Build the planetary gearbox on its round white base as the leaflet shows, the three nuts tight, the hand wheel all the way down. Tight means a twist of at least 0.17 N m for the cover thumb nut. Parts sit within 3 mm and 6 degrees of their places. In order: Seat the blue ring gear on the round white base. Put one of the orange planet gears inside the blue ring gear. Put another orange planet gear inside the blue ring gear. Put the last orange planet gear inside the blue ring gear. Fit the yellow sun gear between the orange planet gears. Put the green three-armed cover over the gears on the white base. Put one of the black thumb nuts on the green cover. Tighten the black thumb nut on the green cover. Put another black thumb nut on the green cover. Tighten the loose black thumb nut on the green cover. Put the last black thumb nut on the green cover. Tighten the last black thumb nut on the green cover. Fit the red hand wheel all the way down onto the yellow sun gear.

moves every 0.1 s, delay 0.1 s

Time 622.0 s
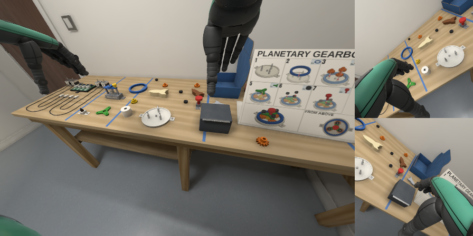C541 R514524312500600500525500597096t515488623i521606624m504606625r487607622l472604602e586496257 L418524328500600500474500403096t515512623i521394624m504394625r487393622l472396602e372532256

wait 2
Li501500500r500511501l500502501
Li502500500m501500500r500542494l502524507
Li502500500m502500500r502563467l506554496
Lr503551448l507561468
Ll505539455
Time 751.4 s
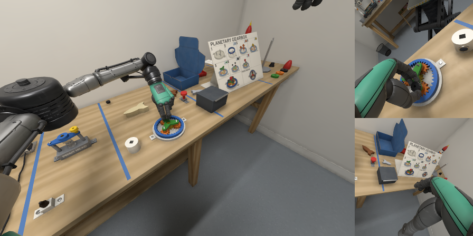C541 R556495314500600500509500600096t515488623i521606624m504606625r487607622l472604602e603498241 L477577349502600500455500589016t515468624i523437625m505437625r490457556l478459551e422528303

hold
hold
L499500499500497501500t500478492m500511496
L499500500500492501500t500490497i500505498m500505498
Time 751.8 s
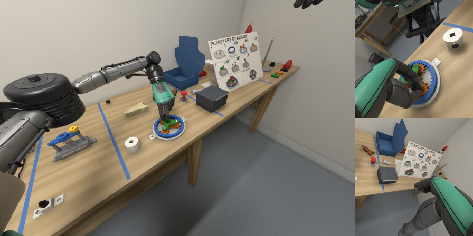C541 R556495314500600500509500600096t515488623i521606624m504606625r487607622l472604602e603498241 L477577349500600500461500592016t515468624i523437625m505437625r490457556l478459551e426527304

L500500500500480500500t501500500i500499500m500499500
L499500500501468500500t501501500
L499500499501456500500t500501500i499498500m500499500e456497484
L499500499501448500500t500502500i500498500m500499500
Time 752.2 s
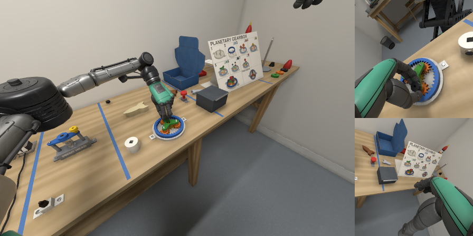C541 R556495314500600500509500600096t515488623i521606624m504606625r487607622l472604602e602498241 L476577349499600501432499573020t515470624i523436625m505435625r490457556l478459551e419527302

L500500499501444499500t500503500i500496500m500497500
L500500499501444499500t500503500i500496500m500496500e455494471
L500499499501447499500t500503500i500498500m500497500r500500501
L500499499501450498500t500503500m500499500r500500503l500500502
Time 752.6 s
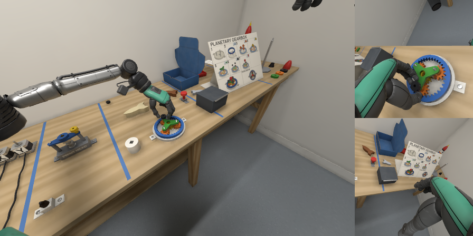C541 R556496314500600500509500600096t515488623i521606624m504606625r487607622l472604602e603498241 L476577349498600500400498502027t515473624i523431625m505431625r490457556l478459551e399526292

L501499499501453498500r500501504l500501503
L501499499501456499500i500499500m501500500r500502507l501502506e488488487
L501499499500457500500
L501499499500456500500r500500503l500500503
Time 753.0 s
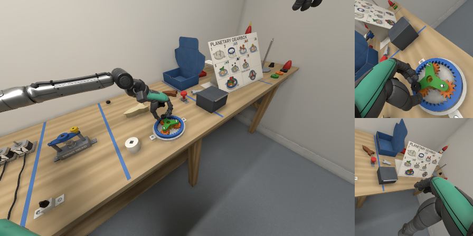C541 R556496314500600500509500600096t515488623i521606624m504606625r487607622l472604602e603498241 L477577348499600500421500439030t515475624i523431625m506431625r490459562l479460556e390522284

L501500499501455500500m500499500r500500502l500500502
L501499500501452500500r500500502l500500502
L501499501500448500500
L501500501500445500500
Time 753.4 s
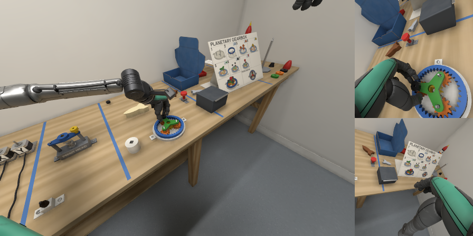C541 R556495314500600500509500600096t515488623i521606624m504606625r487607622l472604602e603498241 L477577348500600500476500403031t515476624i523430625m506430625r490459565l478461559e393519286

L501500501501443501500r500500501e543491528
L500500501501443501500
L500499501500443501500e550495524
L500499500499443501500
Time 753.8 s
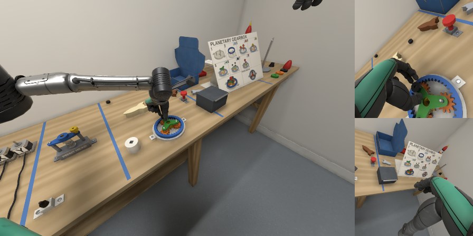C541 R556495314500600500509500600096t515488623i521606624m504606625r487607622l472604602e602498241 L477577348501600501554501416031t515476624i523430625m506430625r490459566l478461559e408516296

L500500499499443501500e549495515
L500501499499444501500e549484508
L500498500500444501500e548482504
L501498500500458500500
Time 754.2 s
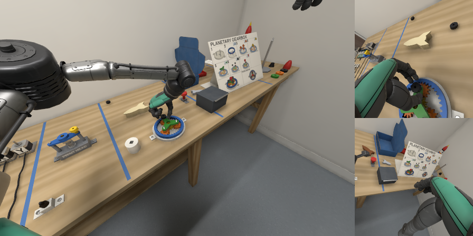C541 R556496314500600500509500600096t515488623i521606624m504606625r487607622l472604602e603498241 L477578348500600500598500483031t515476624i523430625m506430625r490459566l478461559e428513302

L501499500500480500500
hold
hold
hold
